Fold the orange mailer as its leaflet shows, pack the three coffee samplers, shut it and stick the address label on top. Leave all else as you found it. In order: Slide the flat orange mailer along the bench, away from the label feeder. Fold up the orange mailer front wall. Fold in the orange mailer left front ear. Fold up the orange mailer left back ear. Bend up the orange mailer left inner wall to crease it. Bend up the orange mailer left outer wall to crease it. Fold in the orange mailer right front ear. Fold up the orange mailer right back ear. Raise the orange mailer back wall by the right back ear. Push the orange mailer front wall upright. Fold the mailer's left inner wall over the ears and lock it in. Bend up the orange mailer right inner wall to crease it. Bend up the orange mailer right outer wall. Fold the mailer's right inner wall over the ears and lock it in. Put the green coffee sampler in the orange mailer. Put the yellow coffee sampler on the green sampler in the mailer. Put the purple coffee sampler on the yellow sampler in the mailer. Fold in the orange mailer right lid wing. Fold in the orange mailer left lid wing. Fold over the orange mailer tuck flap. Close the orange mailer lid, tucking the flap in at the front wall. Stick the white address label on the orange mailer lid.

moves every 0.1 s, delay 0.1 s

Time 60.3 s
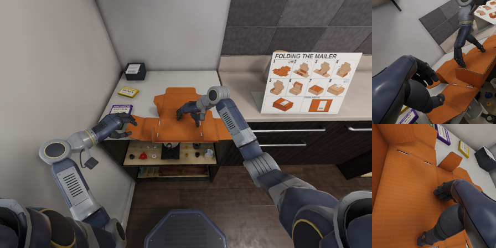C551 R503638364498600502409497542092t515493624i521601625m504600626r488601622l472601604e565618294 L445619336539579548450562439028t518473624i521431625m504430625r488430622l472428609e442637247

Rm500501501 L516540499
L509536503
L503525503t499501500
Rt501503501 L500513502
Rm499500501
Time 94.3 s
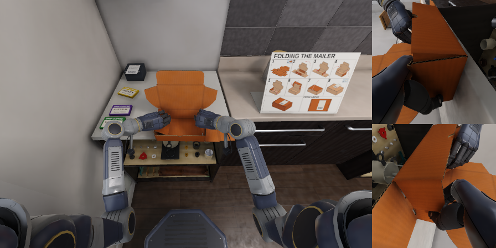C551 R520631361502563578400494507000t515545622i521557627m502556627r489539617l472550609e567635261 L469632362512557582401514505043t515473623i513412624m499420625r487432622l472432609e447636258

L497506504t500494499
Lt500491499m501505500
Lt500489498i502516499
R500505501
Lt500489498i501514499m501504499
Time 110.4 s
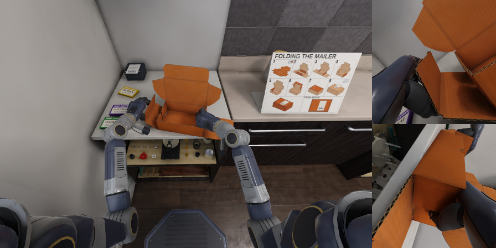C551 R523632367508543590401493513000t515546621i522558626m502555627r489540617l472550609e562637252 L453630376515577561481563425054t515488624i521419625m504419625r487419622l474418611e450637256

L516493499505512498500t501476496i500514499m500507499
L512494501504516499500t501477496i500516499m500507499
L513494502502518499500t499511501i501498500m500498500
L513496502500519499500t499519503m500495501
L508498502500513500500i501491501
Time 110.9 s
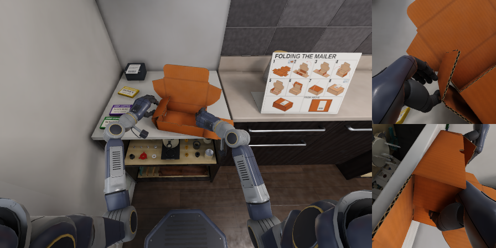C551 R523632368508543590401493513000t515546621i522558626m502555627r489540617l472550609e562637252 L462624374532571562467570437026t516468622i520428625m504426624r487420622l473418609e449636259

Li501495500
Li501497500
R501501502500500500500
hold
Li500501500
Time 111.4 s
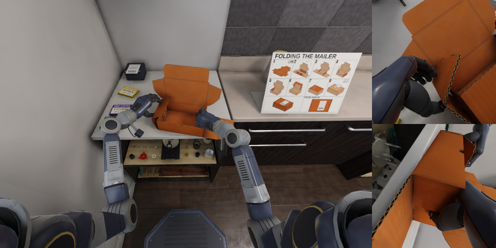C551 R523631367508544589401492513000t515546621i522558626m502556627r489541617l472550609e562637251 L464623374539571559460571441051t515486624i522418625m504421625r487420622l473418609e448635262

Li500502500
Li500503500
hold
Rt505527485i497476489r499505503 L501500499i499503500
L501498498500502500500i499503500
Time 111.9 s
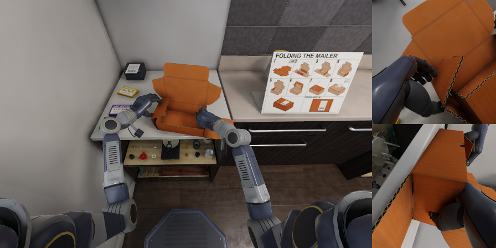C551 R523631367508543590401492513000t515546621i522557626m502556627r489542618l472550609e562637250 L464623373539571558460570441051t515486624i522418625m504421625r487420622l473418609e448635261

R499504499 L501497496501504500500i499503500
L501497496501504500500i500503500
L503497497500505500500
L506497499499511501500
L509498500498516501500i501500500
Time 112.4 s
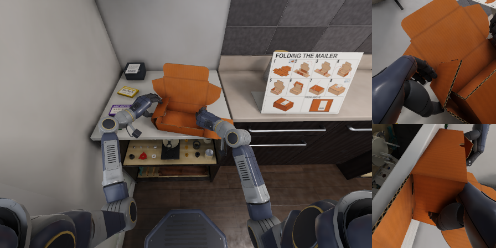C551 R523631367508543590401492513000t515546621i523557626m502556627r489542618l472550609e562637250 L465622372543571556457571444050t515486624i521422625m504421625r487420622l473418609e448635263

Rr499504502 L509498500498518502500
L508499499497518503500i500499500
L506500499497518504500t501498500i500499500
L505500499498518504500
L504500498498518503500
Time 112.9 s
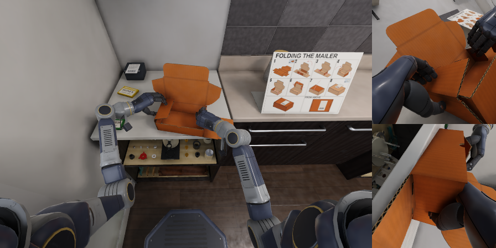C551 R523631367508543590401492513000t515546621i523557626m502556627r489542618l472550609e562637250 L470622371555575537437566459051t514487624i521421625m504421625r487420622l473418609e443629277

L502501498498518502500
L502501498499518502500
Rt504527484r500503502 L503500498500516502500
L501499498500509501500t501499500
hold
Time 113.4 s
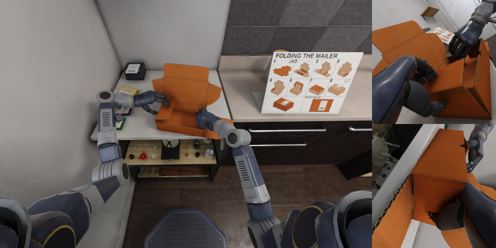C551 R523631367508543590401492513000t515546621i523557626m502556627r489542618l472550609e562637250 L472622370560578515424562481050t515486624i521421626m504421625r487420622l473418609e439619290

hold
L501500500
hold
R499505499499500499500 L501500498499499501500t501505500i500494500m500494500r500494500l500494500
R499507499497500500500 L500500495499496504500t501509500i500492500m500492500r500492500
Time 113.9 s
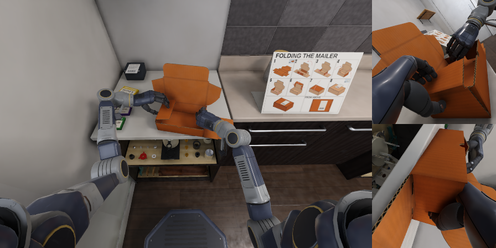C551 R523631367508543590401492513000t516546621i524557626m502556627r489542619l472550609e562637250 L472622370560578514423562483050t515486624i521421626m504421625r487420622l473418609e438618291

R499510499496499500500 L499500492498493506500t501510500
R500513499 L499500489498491505500t500505500i500496500
R500514499 L499500488499490504500t499501500
Rr498507504 L499500489499490503500
R499514500 L498500487498490503500
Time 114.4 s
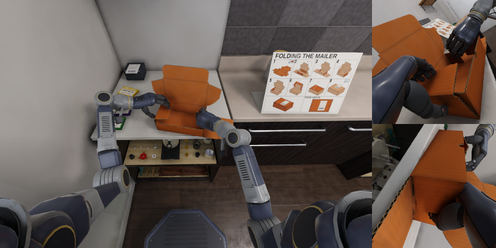C551 R523631367508545589401491513000t515546621i524557626m502556627r489541618l472550609e562637251 L471622366552584519422555471068t516495624i521412626m504413625r487412622l473412609e440624285

L498500482497488505500t500499500
L498499479497488505500
L499499480498493504500
L500500483499496503500i500501500
L502500489499491501500
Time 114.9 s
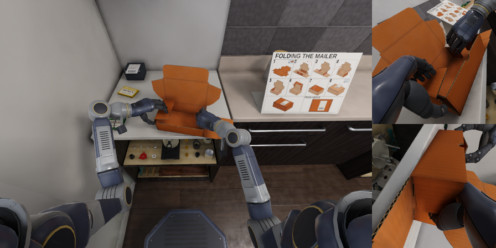C551 R523632367508545589401491513000t515546621i523557626m502556627r489541618l472550609e562637251 L469622357541588525425548454067t515494624i521412626m504412625r487412622l473412609e442631273

L504500494499487500500
L504500497500487500500
L504500500500488501500i500501499
L504500502499489501500
L505500502499489501500i499501500
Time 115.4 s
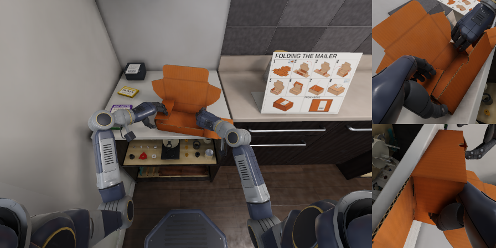C551 R523632367508545589401491513000t515546621i523557626m502556627r489541618l472550609e562637251 L470622353533589532436546439066t515494624i521413625m504413625r487412622l473412609e445635264

L505500503499486501500
R499513500497499499500 L506499504499486500500
R499513500491499500500 L505499503499491501500
R499513501485499502500 L503500503499496501500
R499512501482499502500 Li501500500
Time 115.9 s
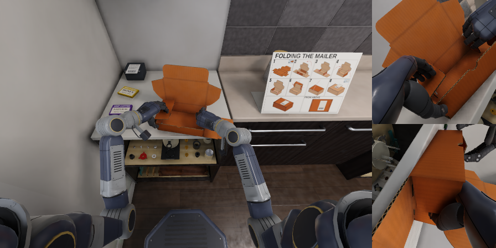C551 R523632367507549587401491514000t515546621i523557626m502556627r489540618l472550609e563636253 L473622355525590537451544425066t515494624i520413625m504413625r487412622l473412609e447636259

R499513501482499501500 L501501502500499500500
L501500504
R498514500493500500500 L502499506500499501500i500499500
L502499507t500498500i500499500
L502499507
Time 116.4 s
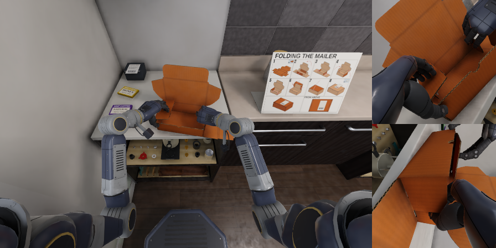C551 R523631367505563578402490515000t515546621i523558626m502556627r490538616l472550609e567634261 L473621357523590537452544424067t515495624i521413625m504413625r487412622l473412609e447635261

hold
R499515499497499498500 Lt500497500
R499516499504499497500 Lt500496500
R498517499511499496500
R498518499514499495500 Lt500496500
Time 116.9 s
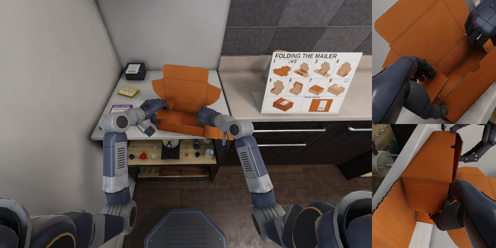C551 R523632367506558581402490515000t514547621i523558626m502556627r490538616l472550609e566635258 L474621358523590537452543424068t515495624i521413625m504413625r487412622l473412609e447635262

R499517499513499495500
R499516500507499496500
R498518501 Lt500496500
hold
hold
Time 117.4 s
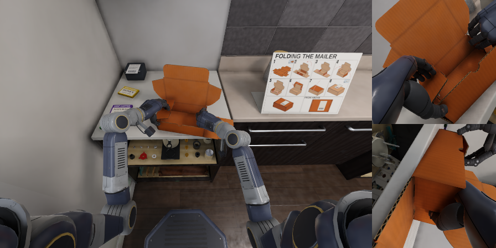C551 R524632367509544590401490514000t515547621i524558626m502556627r489541618l472550609e561637250 L474621358523590537452544424066t515494624i521412625m504413625r487412622l473412609e448635262

R498517501
Lt500497501
R498517501505498497500
L501499501i500501501
hold
Lt500499500i500501500l500498500
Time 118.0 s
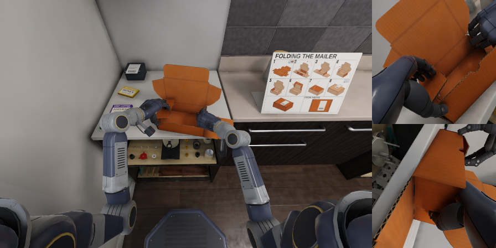C551 R524632367509543590401491514000t515547621i524558626m502556627r489541618l472550609e561637250 L474621358523590537452544424066t515493625i521412626m504413625r487412622l473412609e448635262

L501501501t500496500i500503500m500502500r500505500l500504500
Lt500494500i500504500
L499503499500504500500i500503500
L497505497500509500500i500503500m500502500r500503500l500501500
L497504497500511500500t500495500i500503500m500502500r500503500l500502500
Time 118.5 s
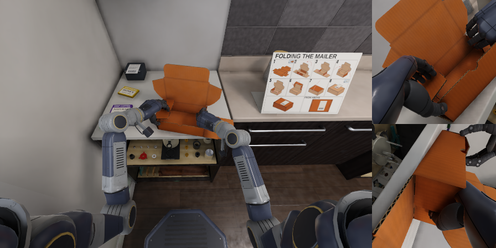C551 R524632367510543590401494514000t515547621i524558626m502556627r489541618l472550609e562637251 L473621358525590536449544426060t515490625i521415626m504414625r487417622l473416609e448635262

L498502499500510500500t500495499i500504499m500503499r500504500l500503500
L497502499499510500500t500499500i500501500m500499500r500493500l500494500
L498502499499510500500t500498500i500504500m500504500r500504500l500502500
L498501500500511500500t499504500i501500500m500500501r500498500l500499500
L498501500500511500500t499508500i500495500m500496500r500496500l500497499
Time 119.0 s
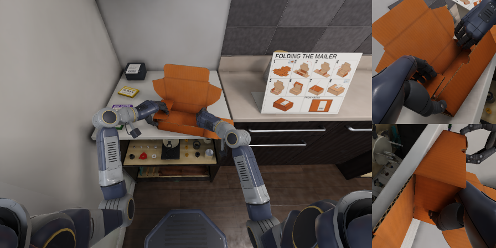C551 R524631367510543590401495514000t515547621i524558626m502556627r489541618l472550609e562637251 L472622356532590531436544437053t516486625i521418626m504417625r487419622l473417610e446634266

L498501500500510500500m500494500l499493499
L500501501500506500500m500495500
Li500499500m500497500l500498500
Lm500500499
R501501501500500500500 Lm500501500
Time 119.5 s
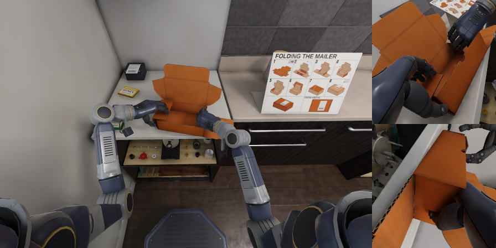C551 R524631367510543590401495514000t515547621i524558626m502556627r489541618l472550609e562637251 L471622356535590527429545446067t515494625i521413626m504411625r487413622l472410609e444632270

hold
hold
hold
hold
hold
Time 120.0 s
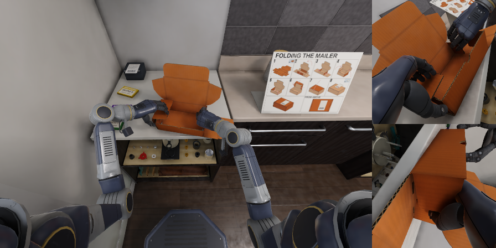C551 R524631366510544589401494514000t515546621i524558626m502556627r489541619l472550609e562637251 L471622355535590527429544446067t515494625i521413626m504412625r487413622l473410609e444632269

L500500498500502500500
L499500497500504500500m500501500
L498500497501504500500
L498500498501505499500
L498500499500507499500
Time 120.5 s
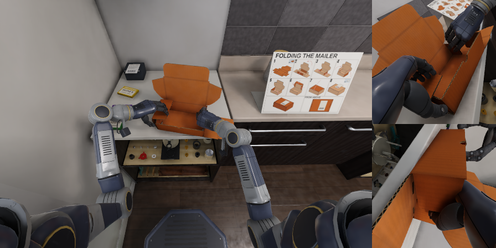C551 R524631366510544589401494514000t515546621i524558626m502556627r489541619l472550609e562637250 L470622354537589526426545450067t515494625i521412626m504412625r487413622l473410609e443632270

L498500500500510500500
L498500500500511500500
L499501501500511500500
L501501506500509500500
L502500512500507500500
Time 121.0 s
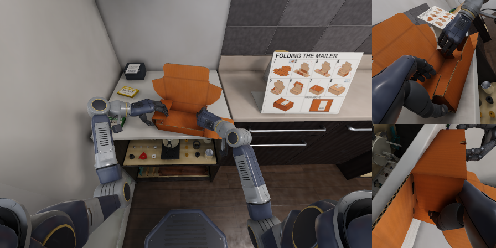C551 R524631366510544589401494514000t515546621i524558626m502556627r489541619l472550609e562637250 L469623355542589518418545464066t515494625i521413626m504413625r487413622l473410609e441629276

L504499519501502499500
R499503499 L506499524501497498500
L507500526501496498500
L506500526501496498500t497496500
L505500521502495498500t496494500
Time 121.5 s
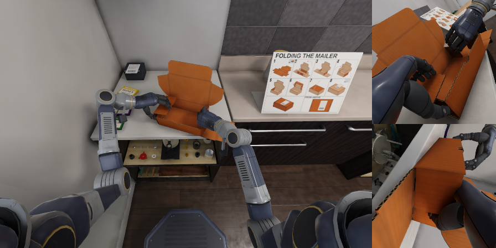C551 R525631366511544589401494516000t516546621i524558626m502555627r489541618l472550609e562637250 L472622367544588519420548465069t517497625i521413626m504413625r487413622l473410609e440624284

L503499514502495498500
L502499507t498493500
Rm502488493
Lt500493500
L500500500
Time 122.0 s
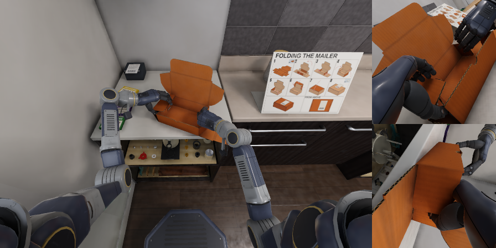C551 R525631366512544589401494516000t516546621i524558626m502555627r489541618l472550609e562637250 L473622372545587522422550462068t514496624i521413626m505412625r487413622l473410609e441623286

Lt501493500
Lm499502500
L500499499t501497501i500497500m499499500r500496500l500498499
L498499498m498498500
L494498496t501498501
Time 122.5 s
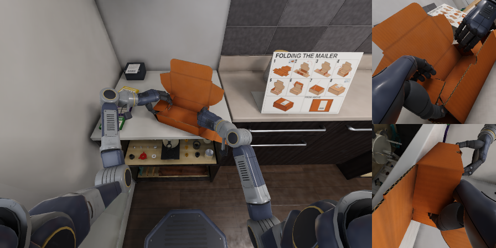C551 R525631366512544589401494516000t516546621i524558626m502555627r489541618l472550609e562637250 L473622372545586523422550462068t514495624i521411626m504411625r487411622l473410609e441623286

L489497492t501498500m499499499
L486496488t500499500
L491492488498503503500
L497488491497506506500t500502500
L501486492497507507500t500503500m501500501
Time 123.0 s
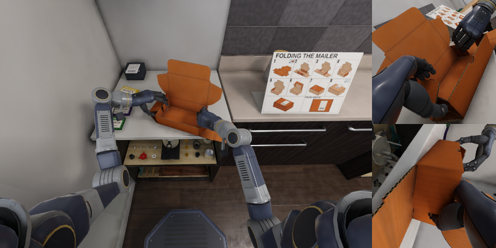C551 R524631366510544589401494514000t515546621i524558626m502556627r489542619l472550609e562637250 L468619368543588520420547463069t515493625i521410626m503410624r487409622l473411609e439623285

L504486494497507507500
Rm503487493r499505502 L516483502497508509500t500502500
L530483511497509512500
L538494514498510513500
L538509512498510513500
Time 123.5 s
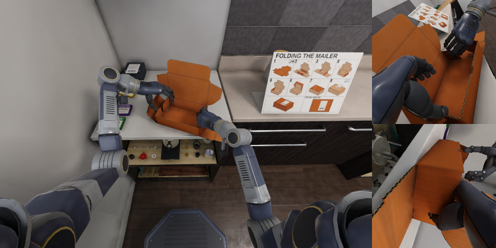C551 R524631366510544589401494514000t516546621i524558626m503556627r489542618l472550609e562637250 L477612369528595509408530474072t515496625i521410626m504410625r487409622l473411609e439614296

L530525509498510513500
L521535507498510513500
L513540504498510513500
L508540502498509512500
L503532501499505507500
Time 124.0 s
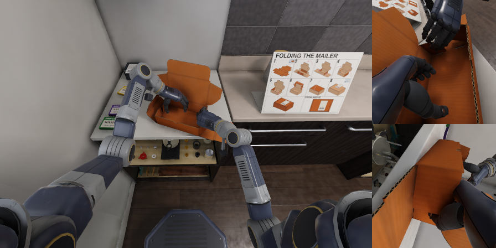C551 R524631366510544589401494514000t516546621i524557626m503556627r489542618l472550609e562637250 L489629373504600501400504493072t515496625i521410626m504410625r487409622l473411609e445605304

L500522500
L500514499
L500509499
L500507499
L499510499
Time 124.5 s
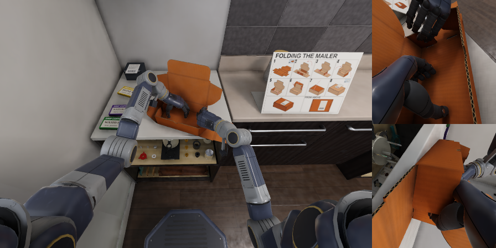C551 R524631366510544589401494514000t516546621i524557626m503556627r489542618l472550609e562637250 L489638374501600501400501495072t515497625i521410626m504411625r487409622l473411609e447605304

L499511499
L499513499
Lt499499500m499498501
Lt499498500
Lm499497501
L498513499499500501500
Lm499496501
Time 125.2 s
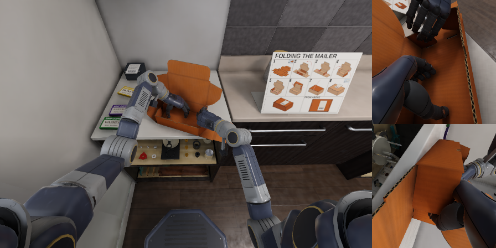C551 R524631367510544589401494515000t516546621i524557626m503556627r489542618l472550609e562637251 L489638374501600501400501496072t516498624i521410626m505411625r487409622l473411609e447605305

L498513498499499501500t498497500
R497504499 L495513493499496501500m498496501
L491513489499492501500
R495504498t503528484i495477490r499504502 L490513487498492501500
R493504498 L491513486498493500500t505501501
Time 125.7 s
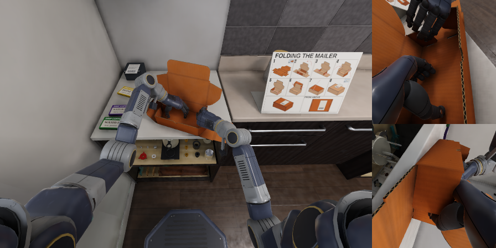C551 R524631366510544589401494514000t516546621i524557626m503556627r489542618l472550609e562637251 L487638372501600502401501489071t508493624i521408625m502405625r487409622l473411609e445608302

R491505497 L491513484498493500500t508503501i500502500m502503501
R489505497502498498500 L491513483497492501500t511504501m502505501
R489505497 L490513483496492501500t513505501m502506501
R489506498 L491513484497493500500t513504501i501502500m503507501
R489506498 L491513484497493500500t513503501m503508501
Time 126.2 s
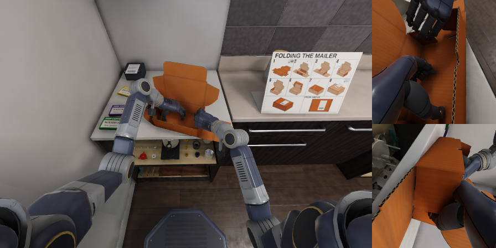C551 R520631365509544589401493513000t516546621i525557626m503556627r489542618l472550609e561637250 L484638366500600503403501475073t510495624i521409625m502404625r487409622l473411609e443616295

R491506497 L492513485497493500500t513503501m503509501
R493505498502499498500 L494513488497495500500t514503500i500499500m502509500
R494506499 L495514491497497500500
R496509499503500498500 L496513493t513502500m501508500
R497512499 Lm501508500
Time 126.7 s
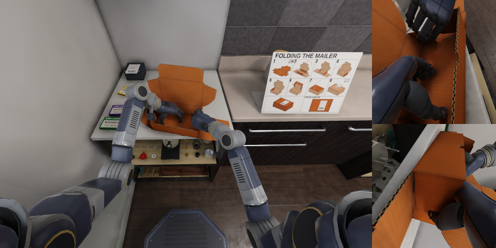C551 R518631365509543590401493513000t516546621i525557626m503556627r489542618l472550609e561637250 L482638363500600503405501468074t514498624i521409625m505409625r487409622l473411609e442621290

R497515499503499497500t504528484i494477489m502486492r499506503 L497513494497499500500i500501500
R497518500504499497500 Lt509500501m500506501
R497518500504499497500
Lt507499501
Lm500504501
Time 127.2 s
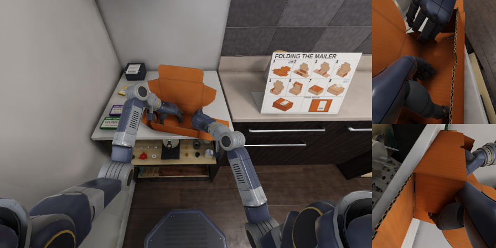C551 R518631365510543590401493514000t516546621i521557626m506557627r489543619l472550609e560637250 L482638363500600502406501467072t518498625i521410625m505411625r487409622l473410609e443621290

Lt506499500
R496518501 L498511497t500498500i500502500m500501500
L498496497t498492500i500505500
L498479497498498499500t498487500i500507501m500503500
L499464500502493495500t498501499i500498500m500498500
L499460498504487493500
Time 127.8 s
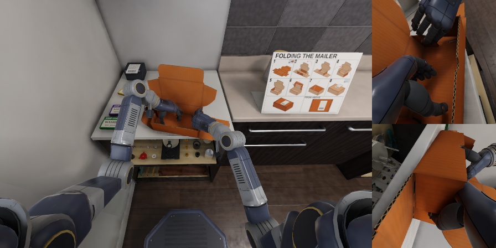C551 R518631365509543590401493514000t516546621i521557626m506556627r489543618l472550609e561637250 L482631361501600501406501465060t516489625i521415626m504413625r487409622l473410609e443620291

L499462493505484492500
L500466486506484491500
L501476476506484491500
L501486467505484492500
L502493462505484492500
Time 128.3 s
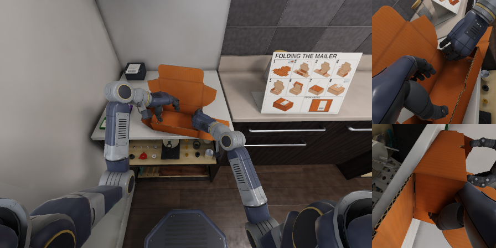C551 R518631365509543590401493514000t516546621i521557626m506556627r489543618l472550609e561637250 L482614353515598515423521440071t515496624i521410625m504410625r487409622l473410609e444625285

L503499462505484492500
L509510465506485493500
L515520468508486494500
L518525470509485494500
L519527474509485494500
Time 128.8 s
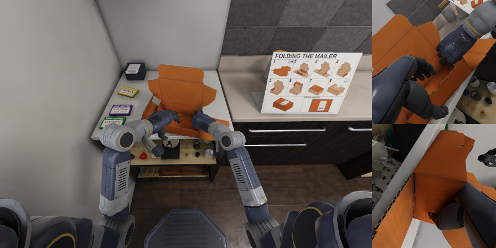C551 R518631365509543590401493514000t516546621i521557626m506557627r489543618l472550609e561637250 L487618334522592533448540425071t515496624i521410625m504410625r487409622l473410609e447637253

L518532486508485495500
R496517501504498497500 L516534499508486495500
R496514501499498498500 L513523506506492497500
R497511502493498500500 L508509509
R498510502495499500500 L503502510
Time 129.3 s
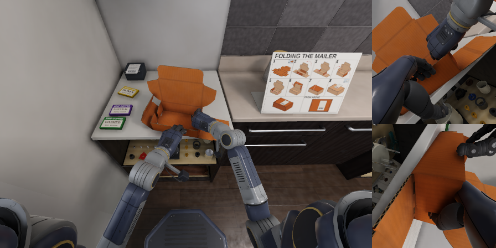C551 R518631365509547588401493513000t515546621i521557626m506556627r489542617l472550609e561637252 L495631331520585550469553421071t515496624i521410625m504410625r487409622l473410609e444635222

R498510501499500499500 L501501508
R498512500504500498500
R499514500507499497500
R499515500507499497500 Lr500499499
R498517500507499496500 L499502500
